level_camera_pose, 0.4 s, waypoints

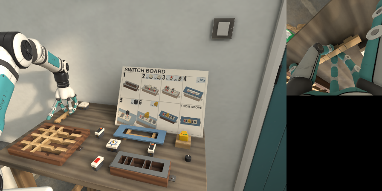R -427 477 882, 0 100 0, 96 0 -26, 15, tips 0 -15 147, 112 -37 130, 9 13 147, -9 13 147, -111 -36 131. Base. Camera 497, -1 40 92, 100 2 0
R393619471500600500596500474015t500500500i500500500m500500500r500500500l500500500 B500500500

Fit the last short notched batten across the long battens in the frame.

R393615470500600500596500474000t500509495i489503509m497494497r503494497l510503508
